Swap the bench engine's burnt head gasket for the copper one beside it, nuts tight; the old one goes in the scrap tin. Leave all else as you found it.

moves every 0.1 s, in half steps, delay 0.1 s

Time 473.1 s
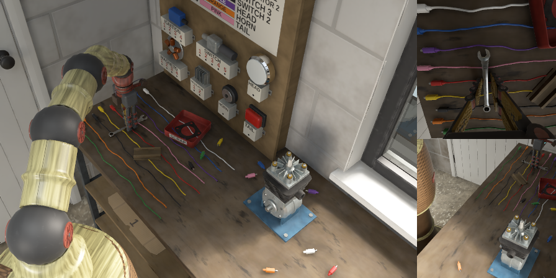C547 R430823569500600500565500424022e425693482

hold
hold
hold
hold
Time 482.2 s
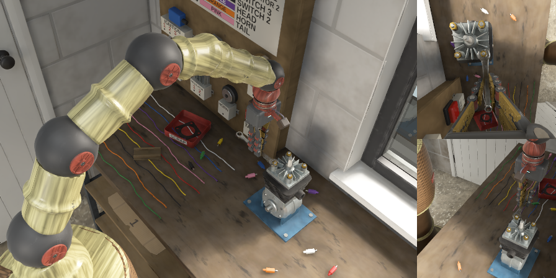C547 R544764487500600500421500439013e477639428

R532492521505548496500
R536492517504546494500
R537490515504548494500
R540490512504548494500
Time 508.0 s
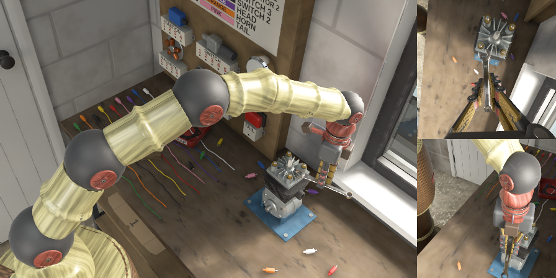C547 R587761452500600500550500586013e499648412

hold
hold
hold
hold
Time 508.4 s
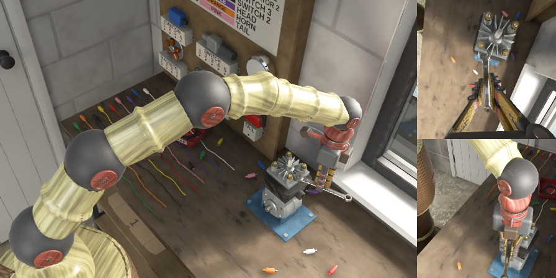C547 R586763452500600500550500586013e499649412

hold
hold
R495496498
R489494499500498500500
R485494501
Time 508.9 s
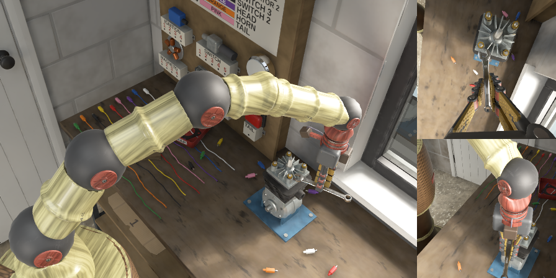C547 R586763452500600500550500587013e499649412

R485494501
R485496501
R487496500
R487496500499500503500
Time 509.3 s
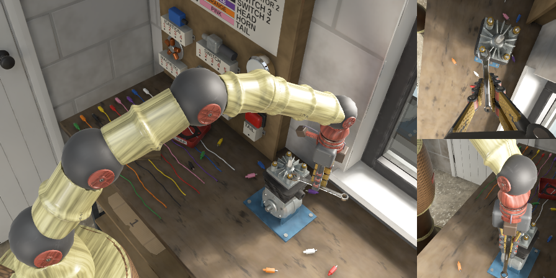C547 R584763453500600500550500587013e498648412

R487498500
R489498499500500500500
R491496499
hold
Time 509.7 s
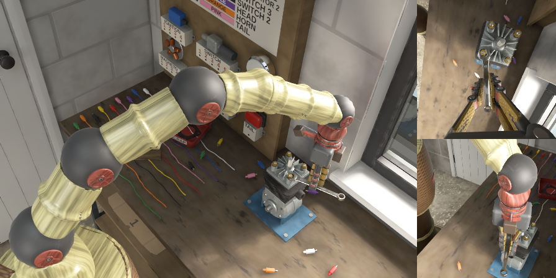C547 R582764453500600500550501587013e497647413

hold
hold
R490496489500518500500
R484496478500538500500
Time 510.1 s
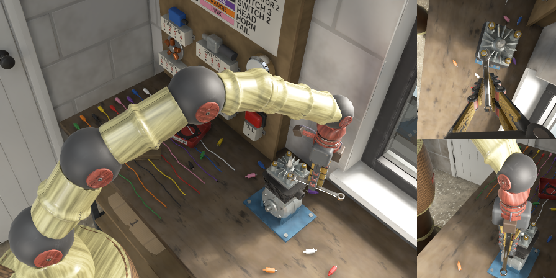C547 R582764453500600500551501586013e497647413

R478494474500544500500
R476496474498544501500
R475496477499544503500
R471498478498544505500
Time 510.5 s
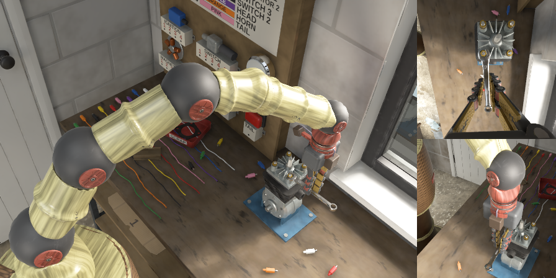C547 R577764448501600500579499561013e493642410

R469498479498544505500
R468498479499546504500
R464498483499546504500
R463498485498546505500
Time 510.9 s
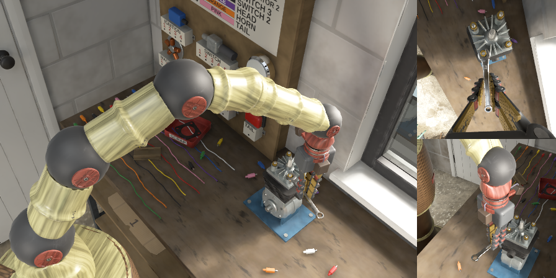C547 R573764445501600500593500536013e491640408

R460498488498546505500
R461498490500546506500
R460498495500546506500
R459498497500546506500
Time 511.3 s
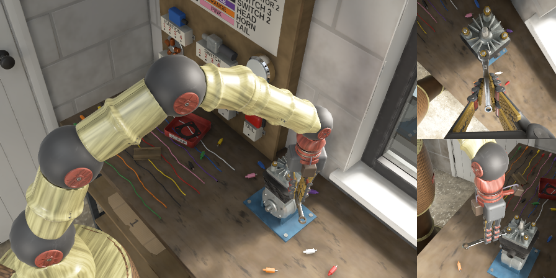C547 R567764444500600500600500503013e487636407

R458498502500546506500
R457498504500546506500
R456498509500548506500
R458498512502548506500
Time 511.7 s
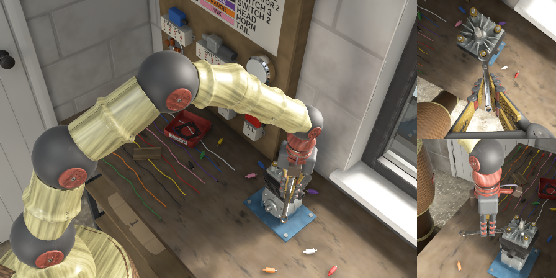C547 R561764444500600500596500470014e484634407

R459498516503548508500
R460498520503548508500
R462498524502546506500
R464496525502544506500
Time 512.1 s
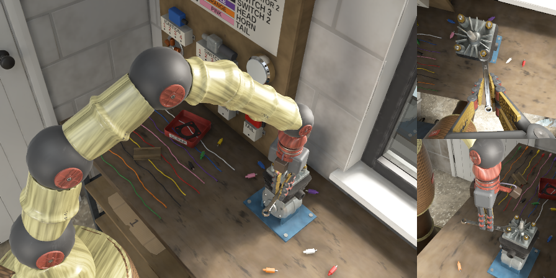C547 R556764447500600500580501440014e481632408

R473496520504530505500
R482496515
hold
hold
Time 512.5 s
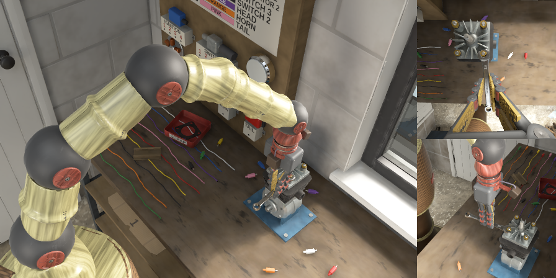C547 R554764448500600500570501428014e479631408

R488496508501500504500
R491496505501498504500
R494496502501496502500
R497494499501494502500
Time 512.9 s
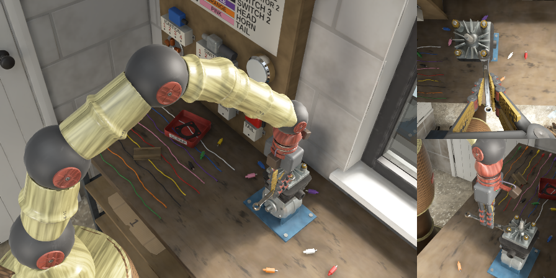C547 R554764448500600500570500429013e479631409

R501494497500494500500
R502494495500492500500
R503494490500490500500
R502496489500490500500
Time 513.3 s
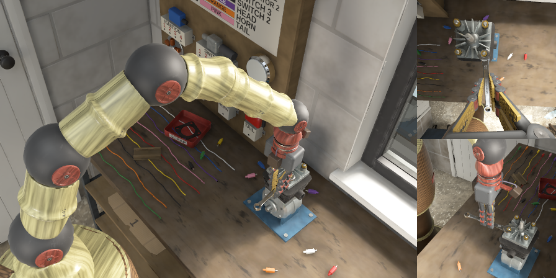C547 R554763448500600500573500432013e480632408

R498496488
R491496486499502498500
R490496484
R493494481500498500500
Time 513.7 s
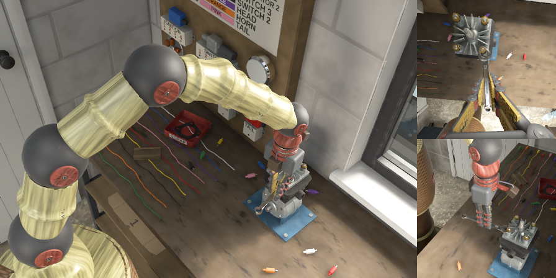C547 R553764445500600499575500434013e479631407

R501494478500488500500
R512494479500476500500
R528496482500458500500
R543496483500440500500
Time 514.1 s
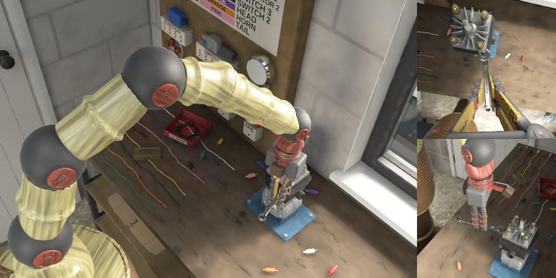C547 R555763441500600499583500445013e480630405

R554496486500426500500
R559496492502418499500
R558496501501422497500
R549496506499432498500
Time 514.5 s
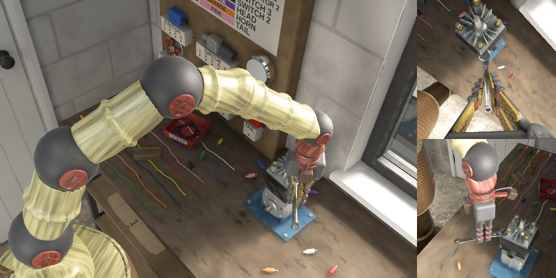C547 R568763439499600500600501498013e487635405

R535496509499448498500
R520494508501466497500
R507494502501484497500
hold
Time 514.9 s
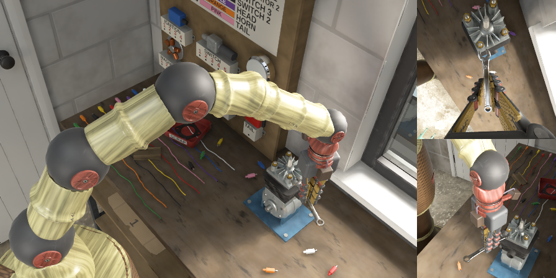C547 R575763441500600499595500532013e492639406

hold
hold
hold
hold
